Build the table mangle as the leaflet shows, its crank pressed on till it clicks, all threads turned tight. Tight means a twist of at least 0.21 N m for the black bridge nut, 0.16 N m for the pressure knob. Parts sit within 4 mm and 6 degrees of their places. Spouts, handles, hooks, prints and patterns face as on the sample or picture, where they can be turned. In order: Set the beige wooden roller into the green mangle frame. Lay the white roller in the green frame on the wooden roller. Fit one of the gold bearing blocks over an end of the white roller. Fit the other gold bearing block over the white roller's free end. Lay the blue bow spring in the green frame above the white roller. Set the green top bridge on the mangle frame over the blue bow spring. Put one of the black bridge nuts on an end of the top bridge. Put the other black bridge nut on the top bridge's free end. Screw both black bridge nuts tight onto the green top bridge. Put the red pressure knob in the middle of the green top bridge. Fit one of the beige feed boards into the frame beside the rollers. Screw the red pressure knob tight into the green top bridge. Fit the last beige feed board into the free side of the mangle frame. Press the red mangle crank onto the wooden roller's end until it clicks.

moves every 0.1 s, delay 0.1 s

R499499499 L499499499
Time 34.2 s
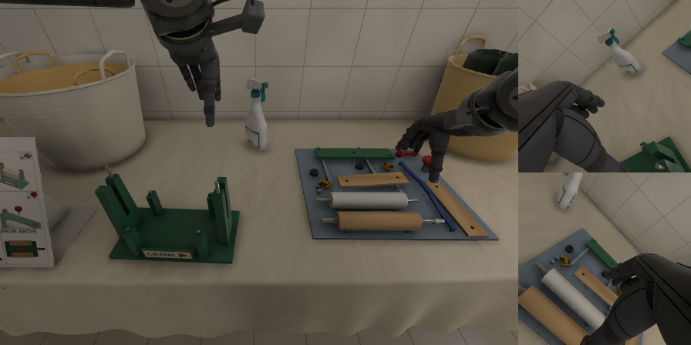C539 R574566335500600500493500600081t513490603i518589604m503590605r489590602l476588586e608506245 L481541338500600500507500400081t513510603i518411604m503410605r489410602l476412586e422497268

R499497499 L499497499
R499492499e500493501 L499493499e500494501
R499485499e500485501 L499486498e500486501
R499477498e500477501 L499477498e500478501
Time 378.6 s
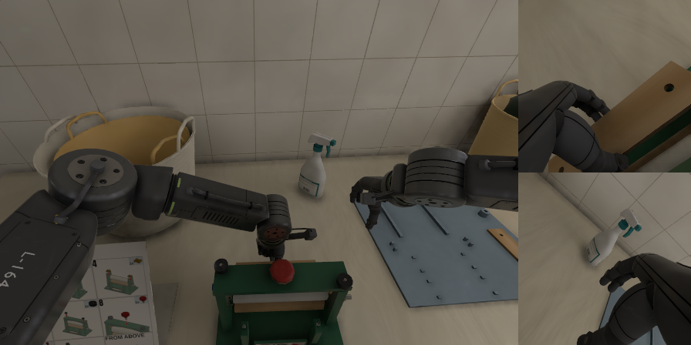C539 R557598332499600500498500600062t512502604i520576606m505576605r492534556l482533550e618536266 L511640323504589454504454411047t512490605i520431606m505430605r492464547l482465543e444557304

L499503499
L499503499
hold
hold
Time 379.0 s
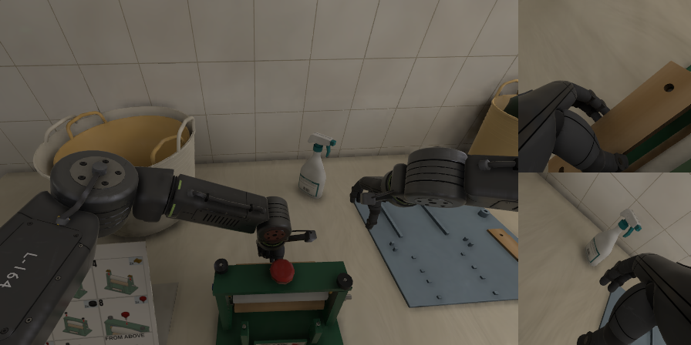C539 R557598332499600500498500600062t512502604i520576606m505576605r492534556l482533550e618536266 L511642323504589454504454411047t512490605i520431606m505430605r492464547l482465543e444558304

hold
Lt503480497
hold
hold
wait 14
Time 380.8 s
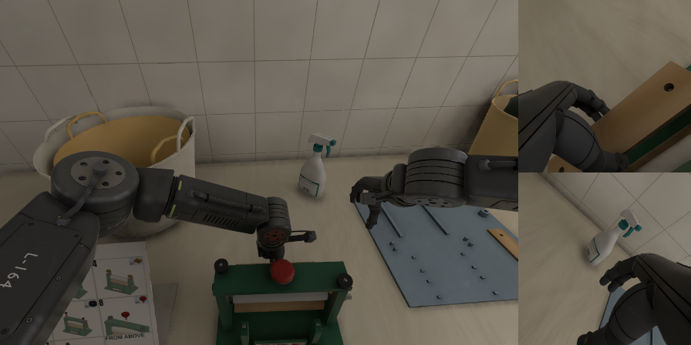C539 R557598332499600500498500600062t512502604i520576606m505576605r492534556l482533550e618536266 L511642323504589454503454411047t513490605i520430606m505430605r492464547l482465543e444558304

hold
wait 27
Lt501481497i499509499m500508499
Lt500491499i500504500m500504500
Lt500501500i501500500m499500500
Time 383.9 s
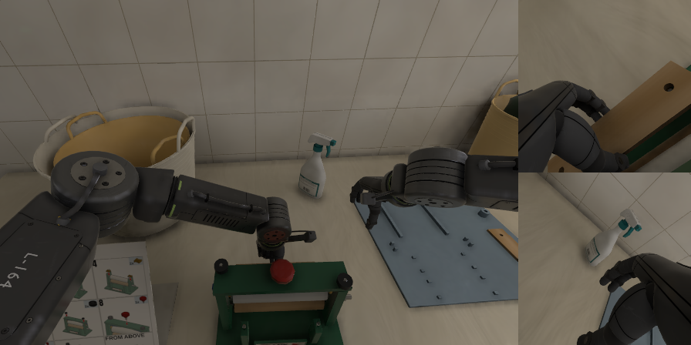C539 R557598332499600500498500600062t512502604i520576606m505576605r492534556l482533550e618536266 L511642323504589454503454411047t513490605i519430606m505430605r492464547l482465543e444558304

Li500499500m500499500
Lt500502500i500499500m500499500
Lt500502500i500498500m500498500
Lt500502500i500497500m500497500
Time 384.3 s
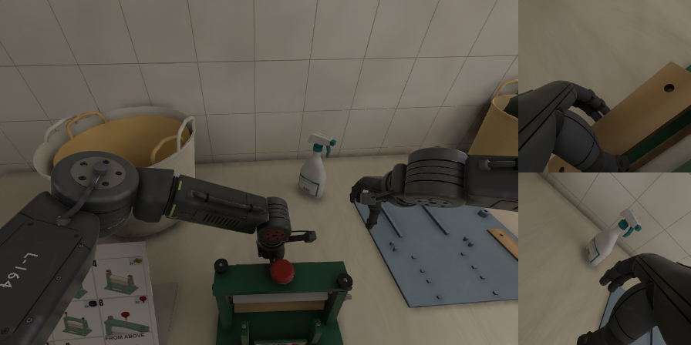C539 R557598332499600500498500600062t512502604i520576606m505576605r492534556l482533550e618536266 L511642323504589454504454411051t512492605i520429606m505428606r492464547l482465543e444558304

L499496501
L499491506t500502500i500499500m501500500r500502502l500501501
L498487512t500501500i500501500r500502505l500502505
L498484517l500501503
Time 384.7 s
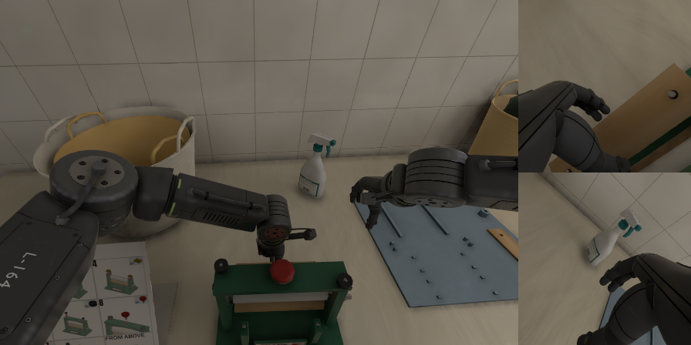C539 R557598332499600500498500600062t512502604i520576606m505576605r492534556l482533550e618536266 L511640324504589454504454411055t512494605i520426606m505426606r492466548l482465543e444557304

L498480519l501502503
L498474519r500500502l501501503
L498465517l501500503e499483499
L498456515r500500502e500478499
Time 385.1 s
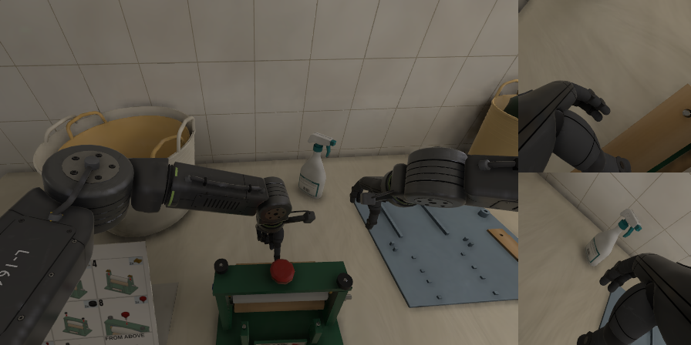C539 R557598332499600500498500600062t512502604i520576606m505576605r492534556l482533550e618536266 L511634330504589454504454411055t512495605i520427606m506427606r492466553l482468548e444555304

L498452513l500500501e499476498
L498455511r500500502l500500501e499480498
L499467508e500486498
L499481504
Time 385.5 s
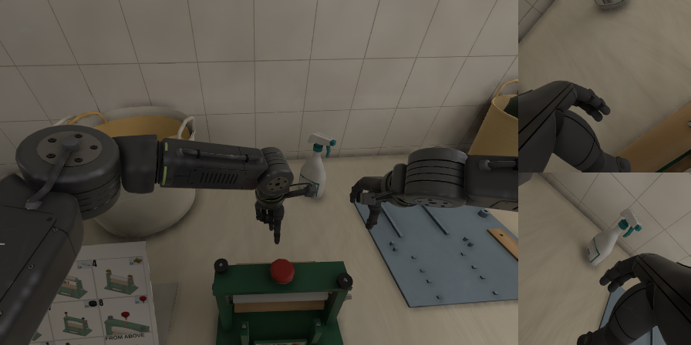C539 R557598332499600500498500600062t512502604i520576606m505576605r492534556l482533550e618536266 L510619335504589454504454411055t512495605i520427606m506427606r492466555l482467550e443548303

hold
hold
hold
R501499499 L499498498501500500500
R513499504500501499500e506512495 L499492494505500500500
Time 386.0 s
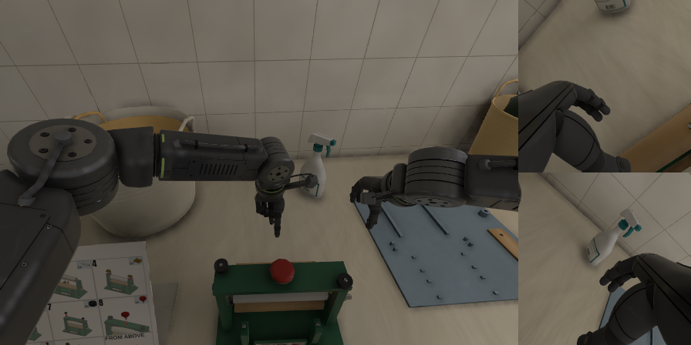C539 R557598332499600500498500600062t512502604i520576606m505576605r492534556l482533550e618536266 L510616336504589454504454411055t512495605i520427606m506427606r492466555l482467550e443545303

R528499509500502498500e512523488 L500484490511500501500
R544499515500504498500e516534482 L500475485518501502500
R555499518500504497500e515536480 L501469481522501502500
R561499520500505497500e512532481 L501466479524501502500
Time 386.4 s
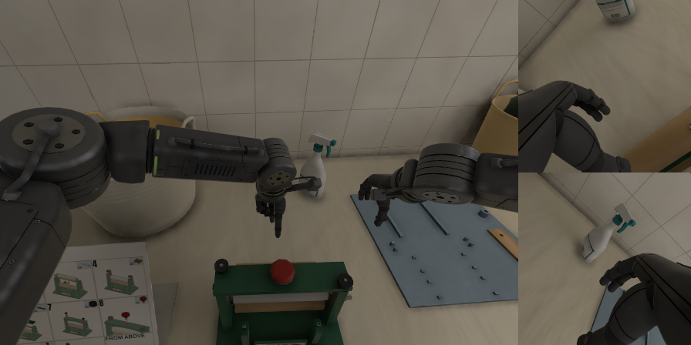C539 R564598334501600499500501600062t512502604i520576606m505576605r492534556l482533550e622542262 L511612334503593463504463407055t512495605i520427606m506427606r492466555l482467550e442540301

R562499520501505496500 L501467479524501502500
R555499518501505496500 L500471482521501502500
R546499515501504497500 L500476485518501501500
R529499510 L500484490
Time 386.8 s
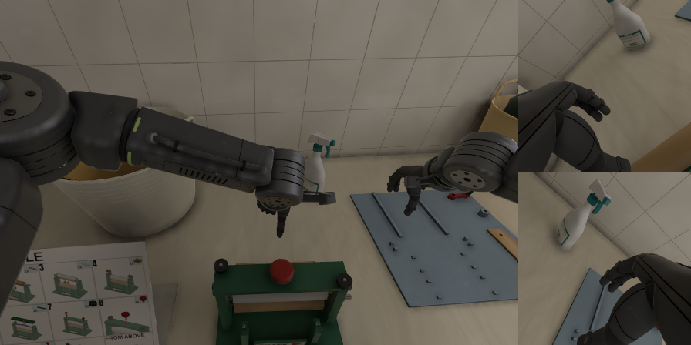C539 R586598342504600499506501600062t512502604i520576606m505576605r492534556l482533550e625552256 L511601328500600493503493400055t512495605i520427606m506427606r492466555l482467550e441526297

L499492494506500500500
hold
hold
R499499499500500499500 L499499499
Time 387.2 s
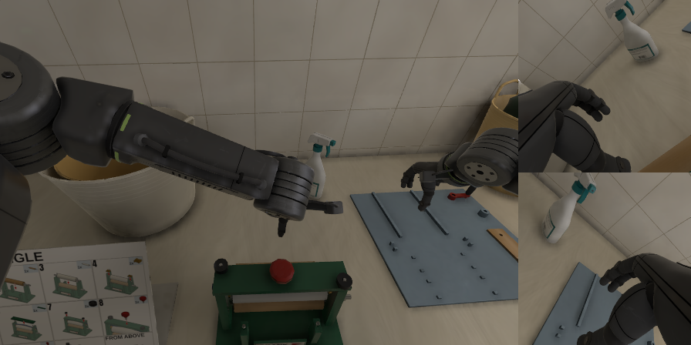C539 R591598344505600500507500600062t512502604i520576606m505576605r492534556l482533550e625552255 L511598327500600500503500400055t512495605i520427606m506427606r492466555l482467550e441524296

hold
B500497501
B498489505
B496478511
